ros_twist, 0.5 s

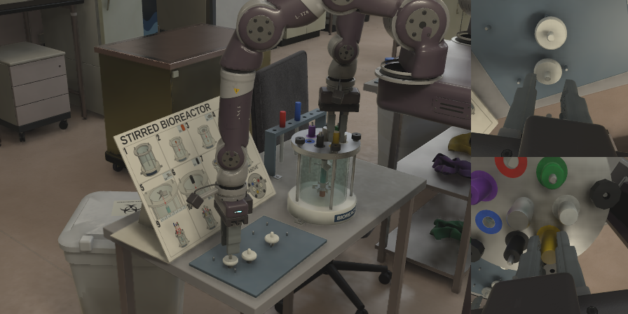R 300 41 230, 1 0 -100, -78 -63 -1, 17. L 332 411 71, 1 0 -100, -86 51 0, 29. Base. Camera -426 1274 782, 60 -69 -40, -76 -65 0

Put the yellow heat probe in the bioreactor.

right_twist: {linear: {x: 0.006, y: 0.005, z: 0.021}, angular: {x: 0.00, y: 0.00, z: 0.00}}
right_gripper: {position: 0.032}
left_twist: {linear: {x: 0.001, y: 0.001, z: -0.001}, angular: {x: 0.00, y: 0.00, z: 0.00}}
left_gripper: {position: 0.029}
cmd_vel: {linear: {x: 0.000, y: 0.000}, angular: {z: 0.000}}
